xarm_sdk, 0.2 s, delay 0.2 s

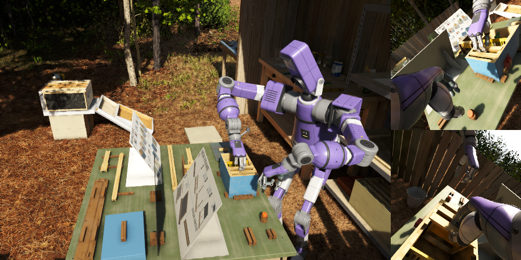R 511 -109 134, 5 9 -99, 61 79 10, 15, tips 15 31 124, 24 61 125, 6 61 125, -10 43 56. L 604 117 178, 0 0 -100, -45 89 0, 33, tips 15 -23 125, 23 -70 125, 6 -70 126, -10 -40 66. Base. Camera 1627 635 988, -65 -62 -44, -69 72 1
right.set_servo_cartesian([511.4, -109.1, 134.3, 174.3, -1.1, 142.4])
right.set_gripper_position(133)
right.move_thumb(15.5, 31.1, 124.4)
right.move_index(24.2, 61.2, 125.4)
right.move_middle(6.3, 61.2, 125.3)
right.move_ring(-9.9, 42.9, 55.6)
left.set_servo_cartesian([604.1, 117.0, 177.6, 179.8, -0.1, -153.1])
left.set_gripper_position(289)
left.move_thumb(14.8, -22.8, 124.7)
left.move_index(23.4, -70.4, 125.4)
left.move_middle(6.2, -70.4, 125.7)
left.move_ring(-9.9, -40.4, 66.1)
base.move(0.0, 0.0, 0.0)

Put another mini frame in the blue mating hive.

right.set_servo_cartesian([511.1, -111.0, 134.3, 174.4, -1.1, 142.4])
right.set_gripper_position(160)
right.move_thumb(15.5, 30.1, 124.4)
right.move_index(24.2, 62.5, 125.4)
right.move_middle(6.5, 62.4, 125.5)
right.move_ring(-9.9, 43.0, 55.5)
left.set_servo_cartesian([604.1, 117.1, 177.6, 179.8, -0.1, -153.1])
left.set_gripper_position(293)
left.move_thumb(14.9, -22.5, 124.7)
left.move_index(23.4, -70.5, 125.4)
left.move_middle(6.2, -71.0, 125.9)
left.move_ring(-10.0, -40.4, 66.2)
